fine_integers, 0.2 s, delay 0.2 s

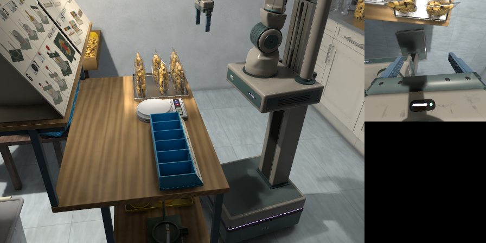R 267 -227 300, 0 0 -100, 0 -100 0, 110. Base. Camera 859 1174 747, -28 -79 -55, -95 33 1
26744,-22678,30000,31405,-1,35,11000,0,0,0

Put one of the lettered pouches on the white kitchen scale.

26878,-22747,29939,31416,0,-1,11000,6630,-469,-1510
